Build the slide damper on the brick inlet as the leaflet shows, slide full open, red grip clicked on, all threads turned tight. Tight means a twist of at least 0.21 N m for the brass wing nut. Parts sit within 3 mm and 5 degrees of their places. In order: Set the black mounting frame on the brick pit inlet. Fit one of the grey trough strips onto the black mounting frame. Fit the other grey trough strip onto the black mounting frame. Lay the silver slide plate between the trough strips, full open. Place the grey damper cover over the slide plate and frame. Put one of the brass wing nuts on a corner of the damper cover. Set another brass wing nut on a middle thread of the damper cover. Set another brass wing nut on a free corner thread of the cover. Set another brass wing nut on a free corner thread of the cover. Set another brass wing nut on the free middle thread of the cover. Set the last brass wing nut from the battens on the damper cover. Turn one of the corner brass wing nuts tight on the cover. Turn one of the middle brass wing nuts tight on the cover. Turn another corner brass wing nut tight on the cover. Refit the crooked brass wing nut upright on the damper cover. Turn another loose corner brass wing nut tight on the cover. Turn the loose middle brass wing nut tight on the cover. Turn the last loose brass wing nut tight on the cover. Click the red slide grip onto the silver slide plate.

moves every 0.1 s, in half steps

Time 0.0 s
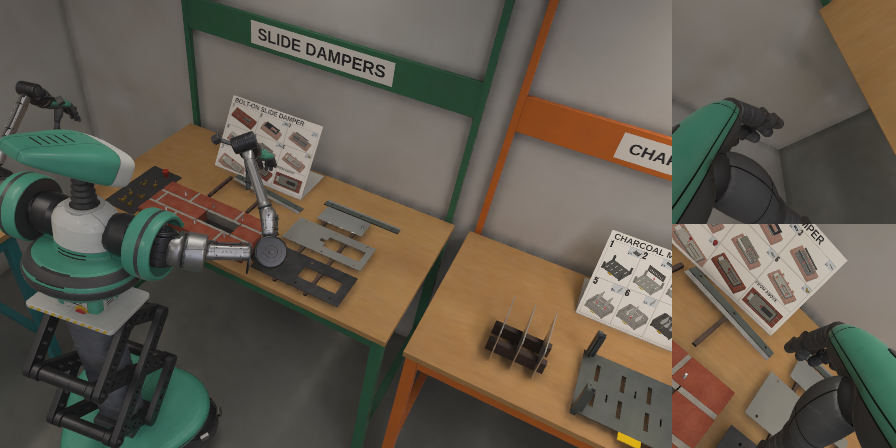C541 R454775618501600500532500595096t515488623i521606624m504606625r487607622l472604602e472779533 L270793703500600500468500405096t515512623i521394624m504394625r487393622l472396602e245788611

hold
Lm500502500
Li498500500m500519499r500511501l500502501
Li496500500m500544485r500542494l502524507
Li495500500m502555462r502563467l506554496
Lm502541456r503551448l507561468
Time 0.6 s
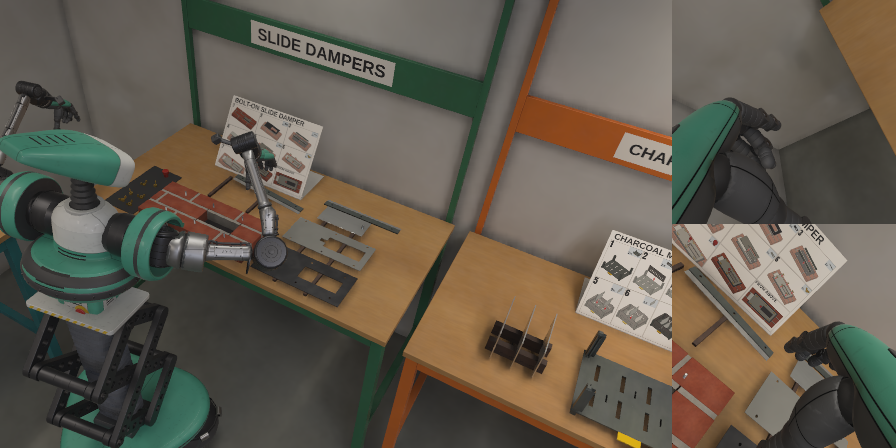C541 R454775618501600500532500595096t515488623i521606624m504606625r487607622l472604602e472779533 L270793703500600500468500405076t515512623i517395624m505447599r488450603l476437606e245788611

Li498500500m502518469l505539455
Ll501511465
Lm500501494l500499484
Lm500500495r500499495l500499494
Ll501500497 B500499497
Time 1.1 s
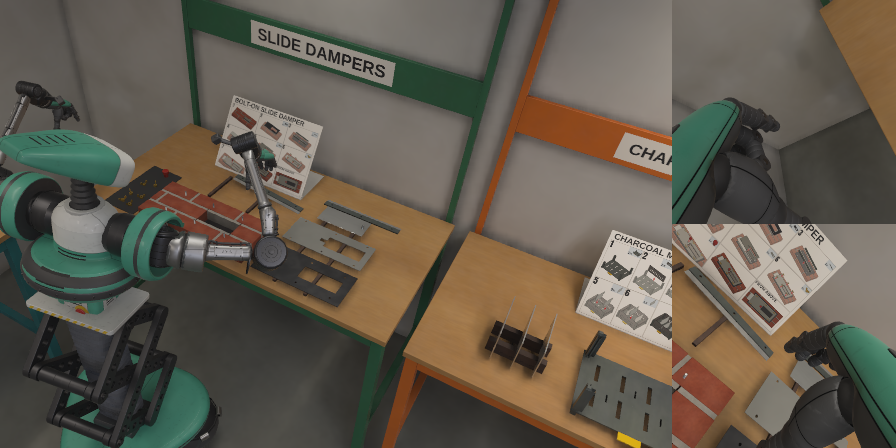C541 R454775618501600500532500595096t515488623i521606624m504606625r487607622l472604602e472779533 L270793703500600500468500405072t515512623i515395624m506457575r490460568l478461561e245788611

B500496491
B499492481
B498487471
L505496498 B498483461
B497479453
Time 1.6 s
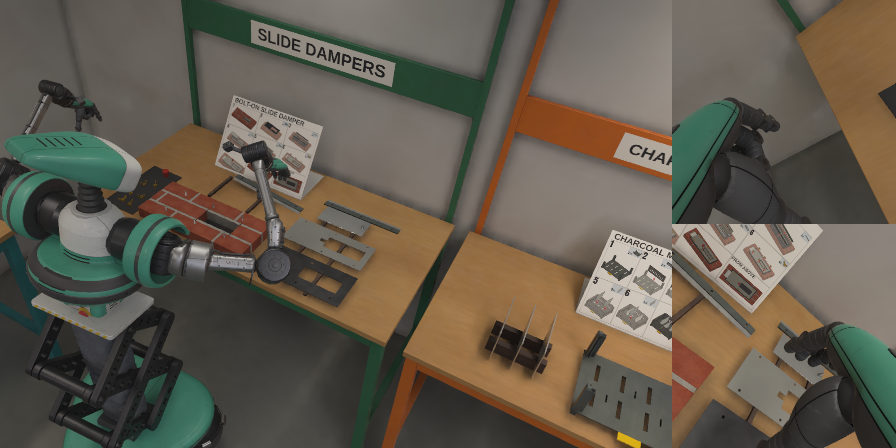C541 R468775604501600500542500591096t515488623i521606624m504606625r487607622l472604602e477779520 L293793707500600500458500409072t515512623i515395624m506457574r490460566l479461560e257788616

B496476445
B496473438
B496471432
B495469427
B494467423
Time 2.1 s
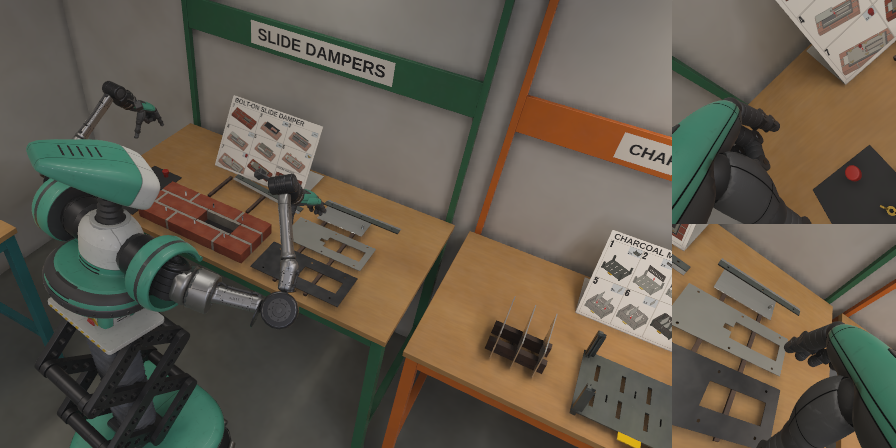C541 R493776569501600500560500580096t515488623i521606624m504606625r487607622l472604602e483779482 L345793707500600500440500420072t515512623i515395624m506457574r490460566l479461560e292788626

B494465419
B494464418
B494464417
B494464418
B494465419
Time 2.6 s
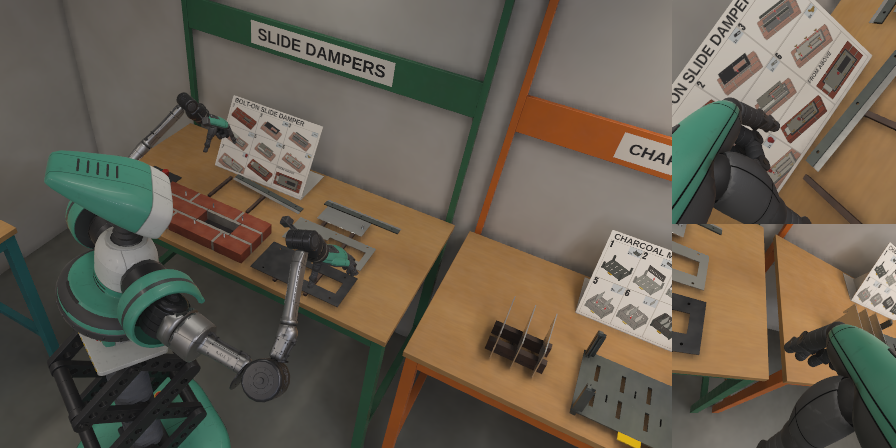C541 R516776505501600499583500556096t515488623i521606624m504606625r487607622l472604602e479779432 L420793684500600500417500444072t515512623i515395624m506457574r490460566l479461560e340788627

B494467423
B494469427
B495471432
B496473438
B497476445
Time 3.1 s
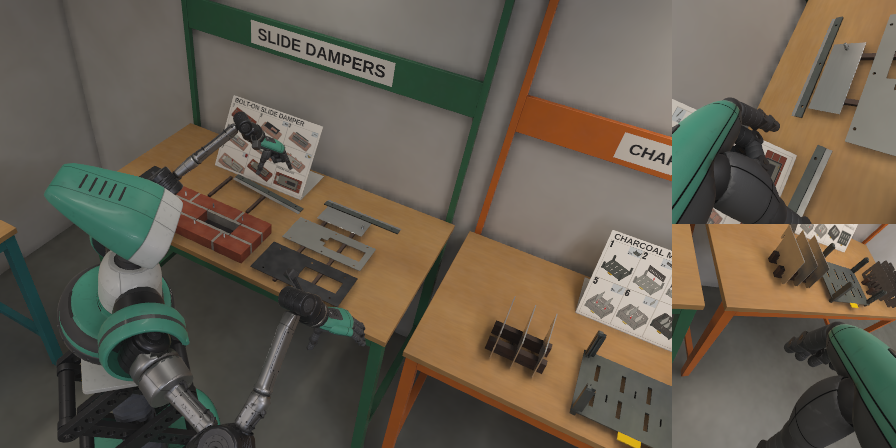C541 R517776454501600500594500533096t515488623i521606624m504606625r487607622l472604602e463779391 L470793651500600500406500467072t515512623i515395624m506457574r490460566l479461560e379788615

B497480453
B498484462
B499488471
B499491481
B499496491
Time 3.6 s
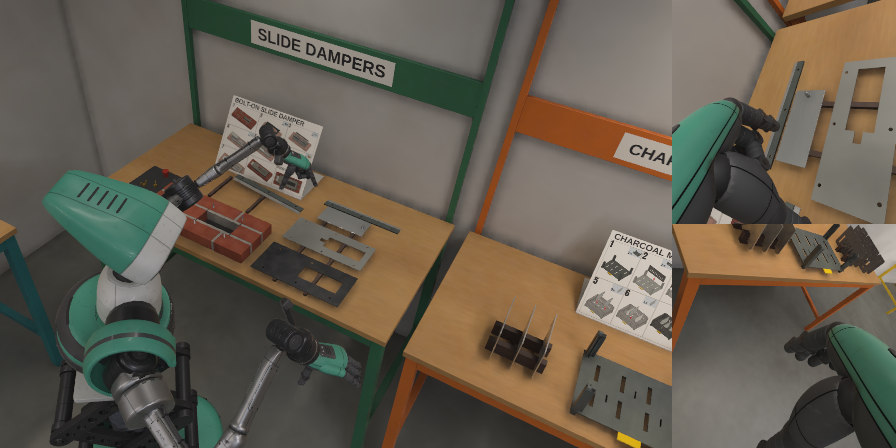C541 R514776432500600499598500522096t515488623i521606624m504606625r487607622l472604602e451779372 L489793633500600500402500478072t515512623i515395624m506457574r490460566l479461560e397788606

hold
hold
hold
hold
hold
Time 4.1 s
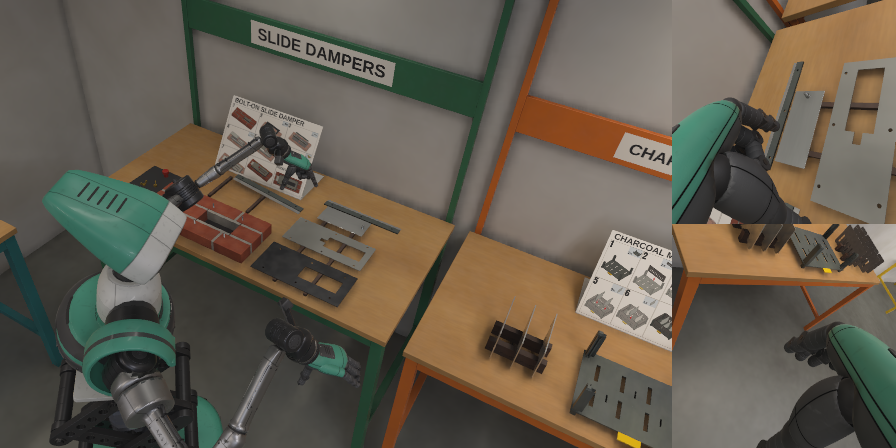C541 R514776432501600499598500522096t515488623i521606624m504606625r487607622l472604602e450779372 L489793633500600500402500478072t515512623i515395624m506457574r490460566l479461560e398788606

L506506487500504500500t500496501i500503501
L515518474500508500500t500491501i500509501
L529534453500514500500t500489501i500511501
L539546435500520500500t500487500i500512500
L545552425500524500500t500488500i500513500
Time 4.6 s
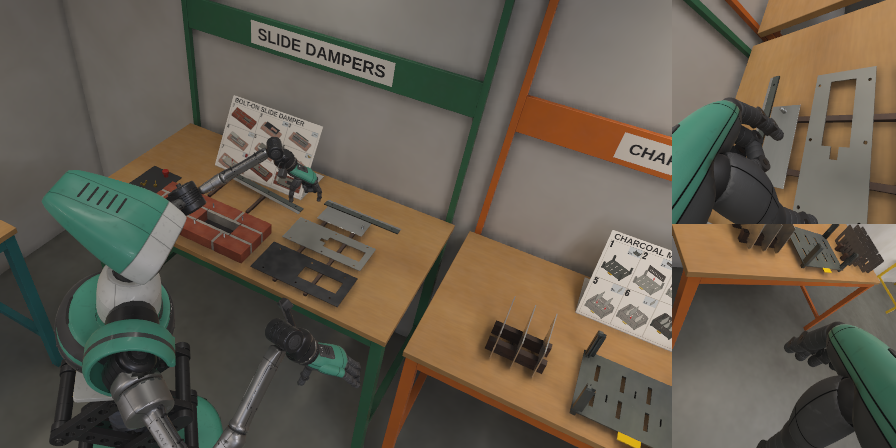C541 R514776432501600499598500522096t515488623i521606624m504606625r487607622l472604602e450779372 L496801622500600500401500490050t515498624i516409625m506457574r490460566l479461560e400792604

L546554421500526500500t500487500i500513500
L547554419500526500500t500497500i500503500
L547556419500526500500t500485499i500513499m500500499r500500498l500499498
L548554421498526499500t500498500i500503500m500500501r500500499l500500499
L548556421498524499500t500497500i500504500m500500501
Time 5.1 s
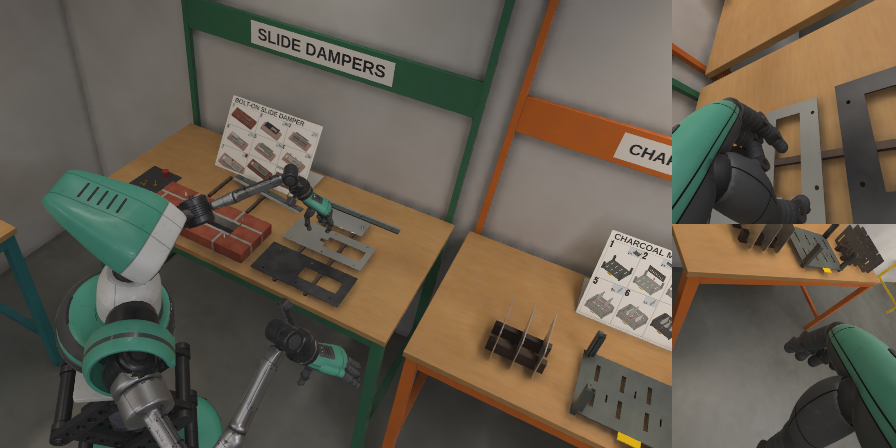C541 R514776432501600499598500522096t515488623i521606624m504606625r487607622l472604602e450779372 L509816601500600500401500514030t515485624i515423625m506457574r490460565l479461559e408800598

L549554420500524500500t500492499i500510499m501500500
L547554419500526500500t502474495i503527494m500500497r500500498l500499498
L546554421501526498500t500498500i500501500m500500499r500500501l500500501
L546554423501524498500t500509501i499488502m500500501l500500501
L548552423498524499500t499515502
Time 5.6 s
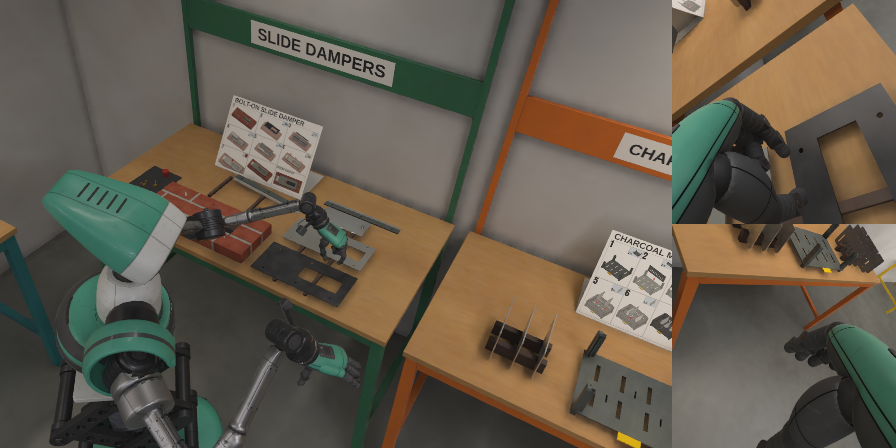C541 R514776432501600499598500522096t515488623i521606624m504606625r487607622l472604602e450779372 L521829582500600501406500534019t516477624i516430625m506457573r490460566l479461559e419805589

L544548426498522499500m500500501
L532538443500518500500
L521524465501512498500
L510510484
hold
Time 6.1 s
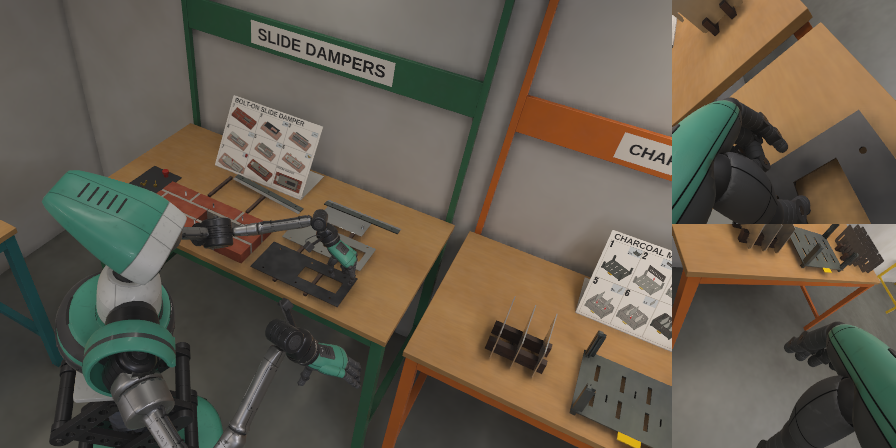C541 R514776432501600499598500522096t515488623i521606624m504606625r487607622l472604602e450779372 L529838569500600500412500547030t515484624i515422626m506457574r490460566l479461559e427806581

hold
hold
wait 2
L504510495
L511522487
L515536480500502500500
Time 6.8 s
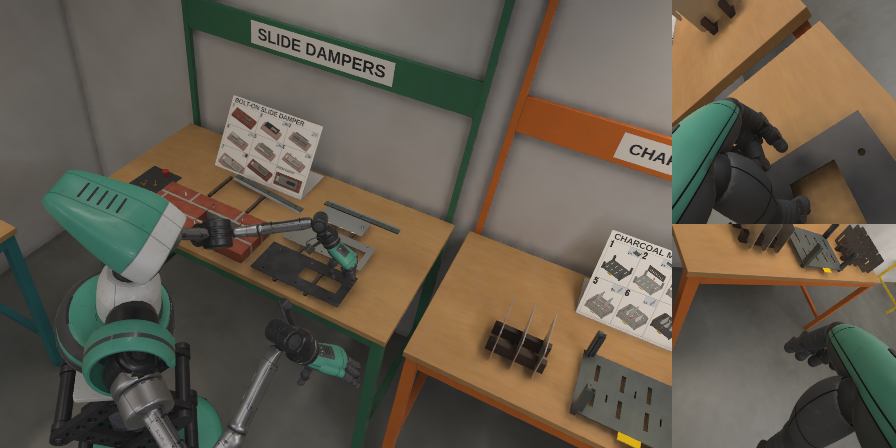C541 R514776432501600499598500522096t515488623i521606624m504606625r487607622l472604602e450779372 L530840568500600500412500547030t515485624i515422626m506457574r490460566l479461559e427807580

L518540479
L514538484
L507528492
L501522498
L498526499
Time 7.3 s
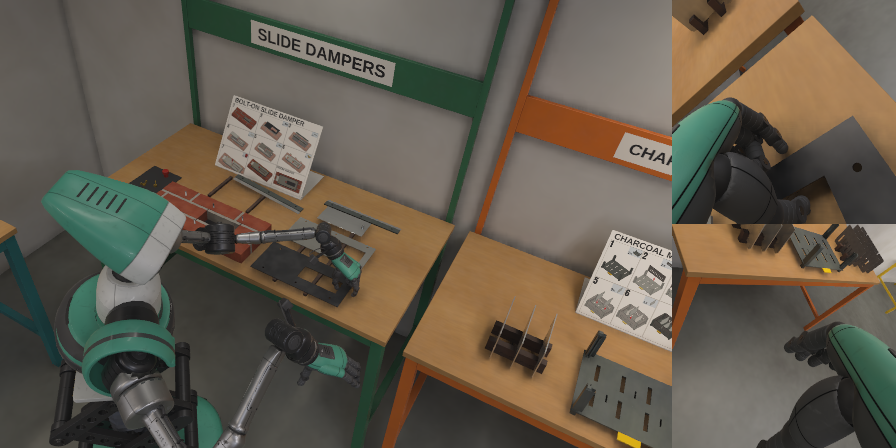C541 R513775432501600499598500522096t515488623i521606624m504606625r487607622l472604602e450779372 L533847565501600500412501547029t515484624i515424625m506457574r490460566l479461559e429808576

L497528501
Li500498500
Lt500499501i500497500
hold
L497526501
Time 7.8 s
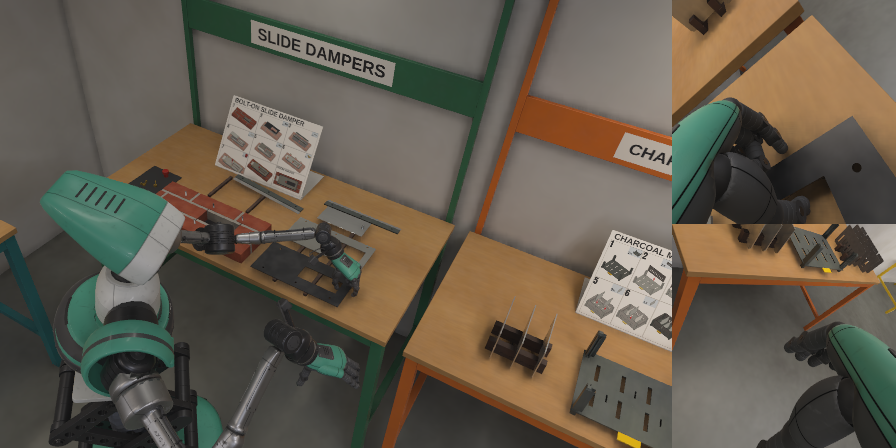C541 R513775432501600499598499522096t515488623i521606624m504606625r487607622l472604602e450779372 L533847565501600500412501547029t515485624i515424625m506457574r490460566l479461559e430808576

L497522501i500496501
L497516501t500497501i500501501
Lt500495500i500504500
Lt500494500i500505500
Li500506500
hold
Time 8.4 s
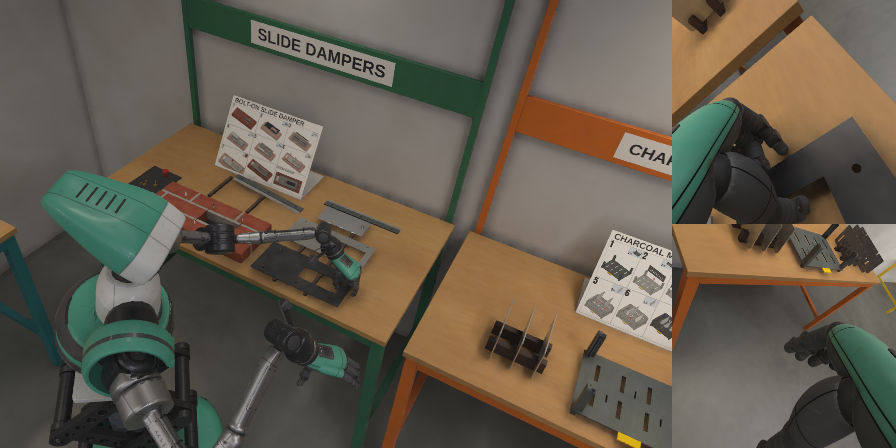C541 R513775432501600499598499522096t515488623i521606624m504606625r487607622l472604602e450779372 L533847564501600500412501547027t514483625i514426626m506457574r490460566l479461559e430808576

Lt501493500i501506500
Li501507500
Li501507499
Lt500493499i500508499
Lt500498499
Li500504500
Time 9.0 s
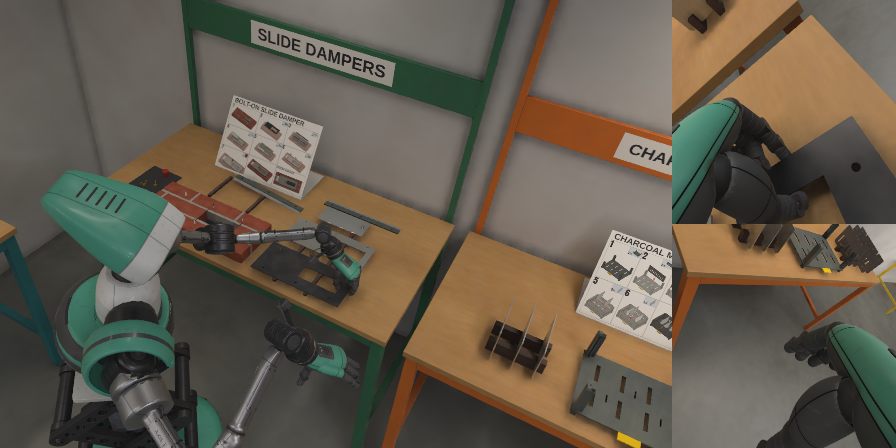C541 R513775432501600499598499522096t515488623i521606624m504606625r487607622l472604602e450779372 L533847564501600500412500547020t515481624i515434625m506457574r490460566l479461559e430808576

L497516501i500504500
Lt500499500i500504500
Li500504500
Li501505500
Li501506500
Li501506500
Li501507500
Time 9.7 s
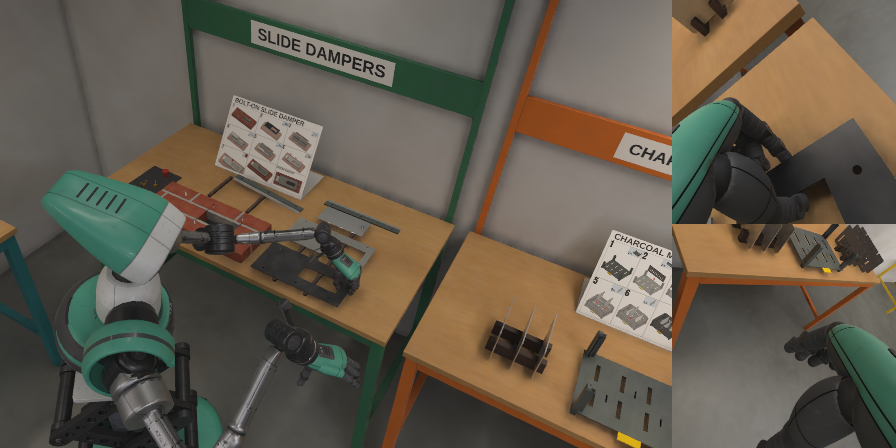C541 R513775432501600499598500522096t515488623i521606624m504606625r487607622l472604602e450779372 L533847564502600499412502547020t514482624i515437626m506457574r490460566l479461559e429808576

Li501509499
Li502510499
Li502510499
Lt501492499i502511497m500500499r500500499
Lt501487498i502515495m500500497r500500497l500500498
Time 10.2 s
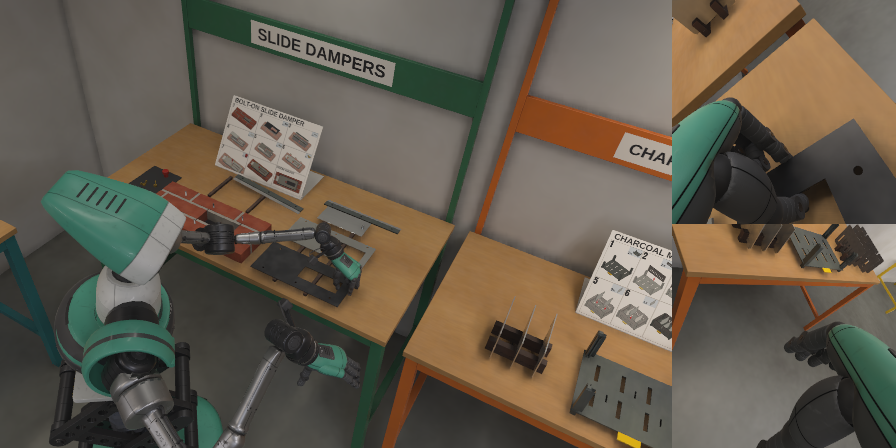C541 R513775432501600499598500522096t515488623i521606624m504606625r487607622l472604602e450779372 L533847564502600499412502547019t515482625i515439628m506457574r490460566l479461559e429808576

Lt501483497i503518493l501500497
Lm500500497r500500497
Lt501484497i503519493m500500497r500500497l501499497
Lm500500497r500500497
Lm500500497r500500497l500500498
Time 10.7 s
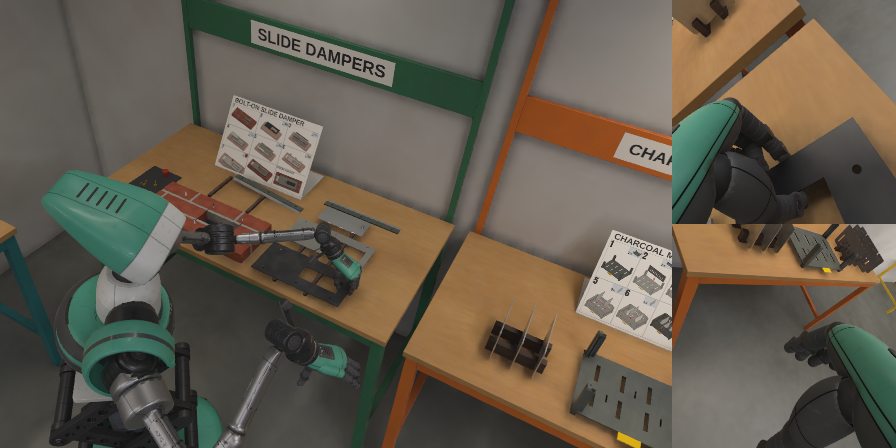C541 R513776432501600499598500522096t515488623i521606624m504606625r487607622l472604602e450779372 L533847564502600499412503547016t515479624i515440627m506456569r490460561l479460555e429809576

Lm500500497r500500497l500500498
L501500503500500500500
Lm500500497r500499497l500499498
L499500502
Li502512496m500500497l500499498
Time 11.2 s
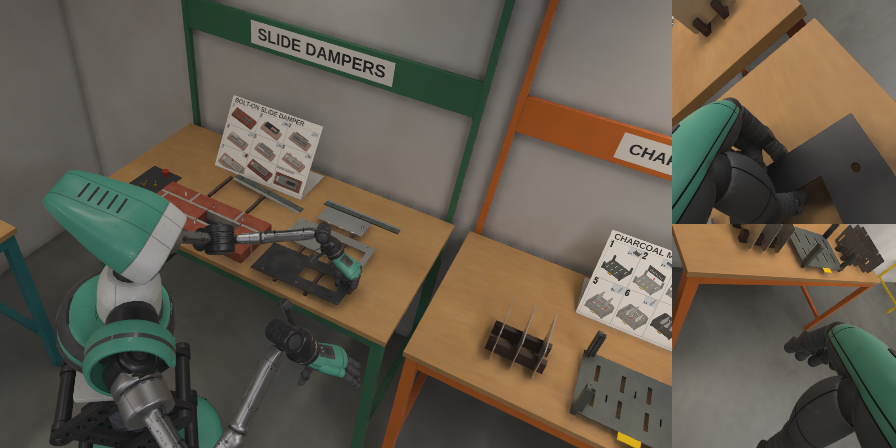C541 R514776432500600499598500522096t515488623i521606624m504606625r487607622l472604602e451779372 L534847564502600499412503547010t515477624i516446625m507456565r491459557l479459552e429809576

Lm500499498r499499499
Lt501489498i502510497
L500500500t501495499i501505498
Lt500500499i500501500m500501501r501501500l500500501
Lt500501500i500500499
Lt500501500i500499499
Lt500501500i500498499
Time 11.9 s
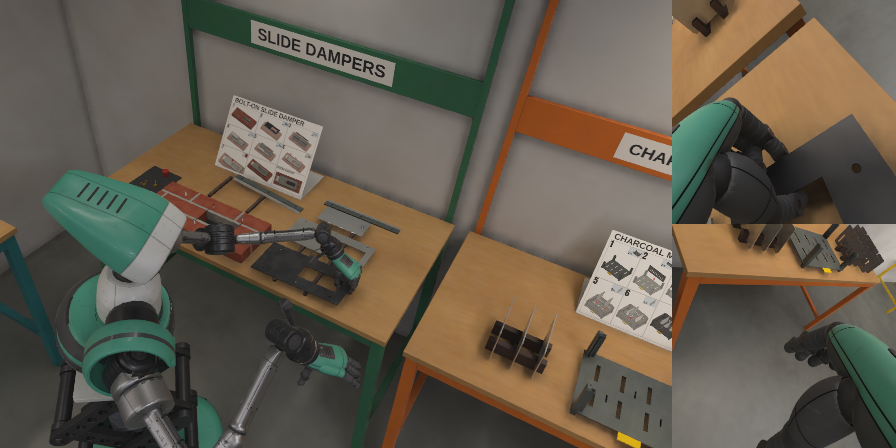C541 R514776432501600499598500522096t515488623i521606624m504606625r487607622l472604602e450779372 L533847564502600499412502547014t515479624i516444625m507456564r491459557l478459552e429809576

Lt500502500i499497500
Lt500509500i499485500m500499503r499500503l500500502
Lt500513501i499478500m500500504r499501504l501502505
Lt500513500i499478499r499500507l500501504
Lt500510500i499492500m500500506r500500505l500500503
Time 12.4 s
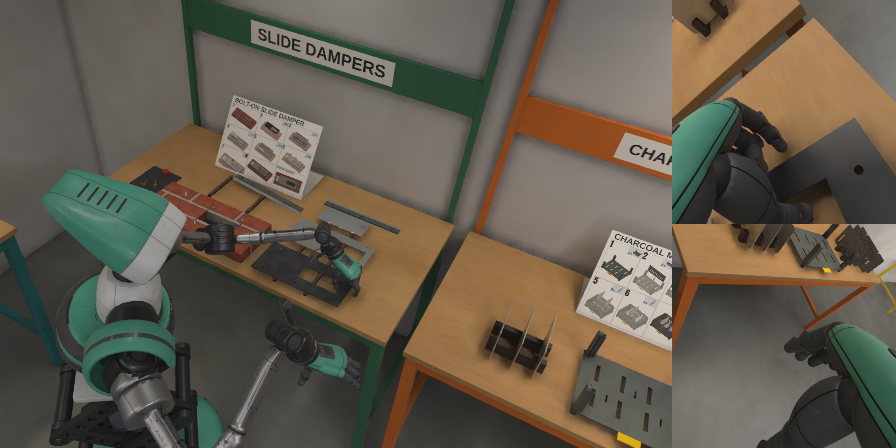C541 R514776432501600499598500522096t515488623i521606624m504606625r487607622l472604602e450779372 L533847564502600499412502547039t515492624i515420625m507456568r490460562l478460556e429809576

Lt500505500i500501501m500500506l500500502
Lt500497500i500505501r500500502
Lt500494500r500500502l500500501
Lt500493500l500500501
Lt500495500
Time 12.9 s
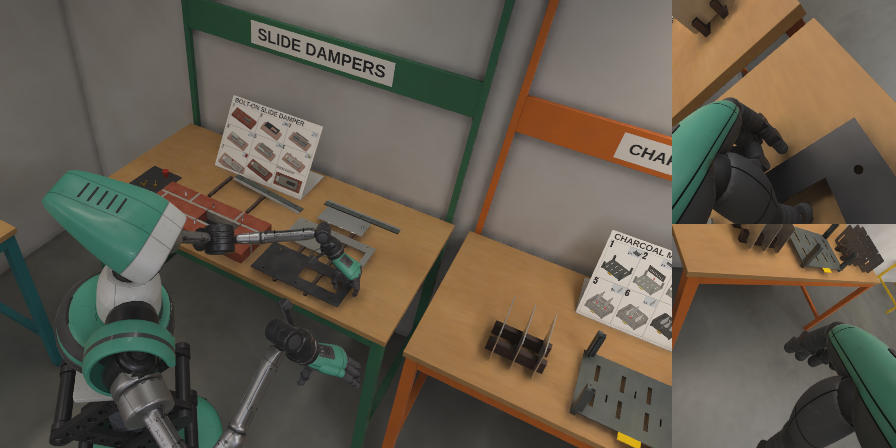C541 R514776432501600499598500522096t515488623i521606624m504606625r487607622l472604602e450779372 L533847564502600499412502547034t515489624i515424626m507456574r490460566l478460559e429809576

Lt500496501
Ll501501501
hold
hold
hold
Lt500498499
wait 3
L497496501501500503500t501500500
L495488502501500504500
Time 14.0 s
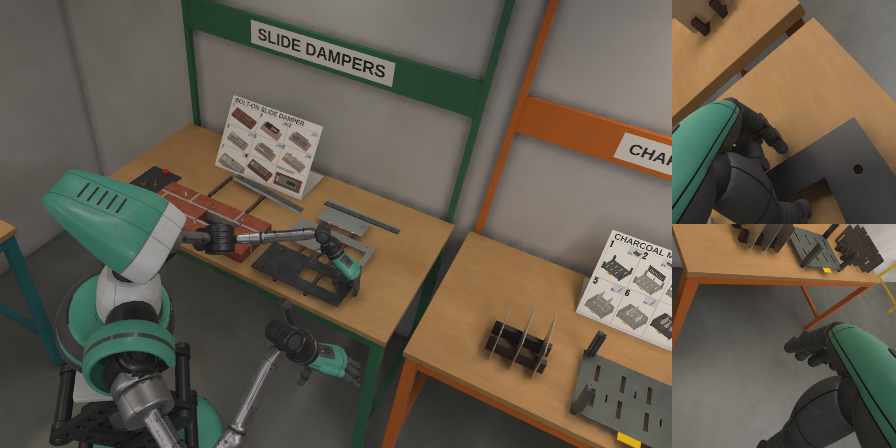C541 R514776432501600499598500522096t515488623i521606624m504606625r487607622l472604602e450779372 L533847564501600500412501547032t515487624i515424626m507456574r490460566l479461559e429808576

L495462502
L496428501t499499500
L498404499t499498500
L500400500t499497500
L500418500t500496500
